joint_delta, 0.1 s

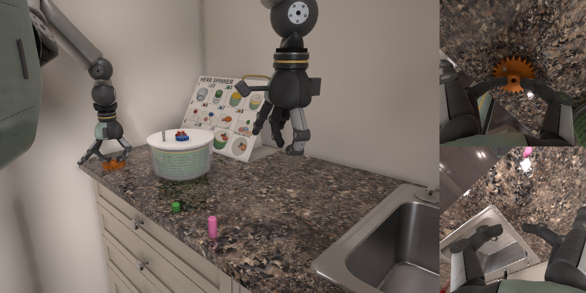R joints 120 -3 -119 75 -68 38 75, 564 41 200, -2 1 -100, -4 100 1, 30, tips 0 -25 129, 23 103 129, 0 22 131, -23 102 130. L joints 31 124 -83 124 -37 2 -92, 156 582 15, -1 1 -100, 100 -8 -1, 19, tips 0 21 129, 23 -100 131, 0 -16 131, -23 -102 130. Torso joints 798. Base. Camera 350 -475 386, 16 94 -31, 98 -18 -2

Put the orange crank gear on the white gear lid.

R500500500500500500500501t500500500i500500500m500500500r500501499 L500500500500500500500494t500497500i500497498m500503499r500499500 B500500500
